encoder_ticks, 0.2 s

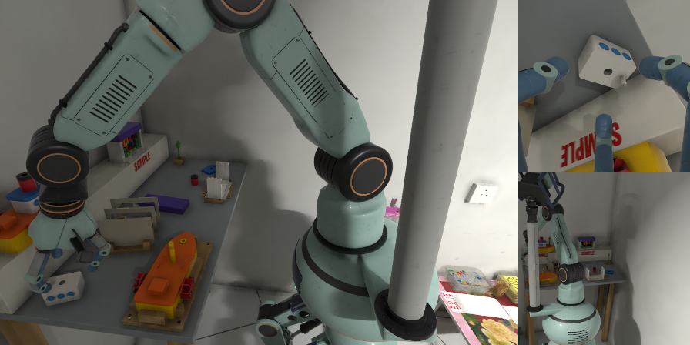R joints -23 26 102 -19 30 11, 502 191 80, 26 0 -97, 87 44 23, 70, tips 0 -43 146, 37 22 147, -37 22 146. Torso joints 221. Base. Camera 111 515 495, 8 -88 -46, -99 -11 5
1789,2341,3209,1835,2393,2173,70,0,-43,146,37,22,147,-37,22,146,221,0,0,2048

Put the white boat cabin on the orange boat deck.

1794,2353,3209,1841,2374,2161,70,0,-43,146,37,22,146,-37,22,146,221,0,0,2048
